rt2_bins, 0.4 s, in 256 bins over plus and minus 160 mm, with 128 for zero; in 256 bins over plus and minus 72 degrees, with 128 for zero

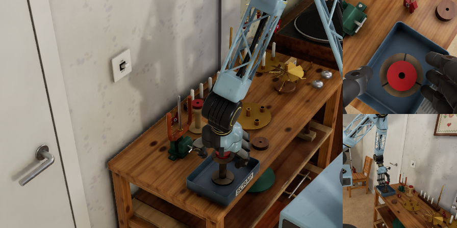R 508 25 109, 26 -34 -90, -80 -60 0, 85, tips 0 -55 176, 30 48 178, 0 53 178, -30 48 178. Camera -301 1046 1223, 57 -57 -59, -73 -68 -4

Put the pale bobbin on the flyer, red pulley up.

0 136 123 164 131 127 125 106 128 126 128 128 130 128 128 130 128 128 129 128
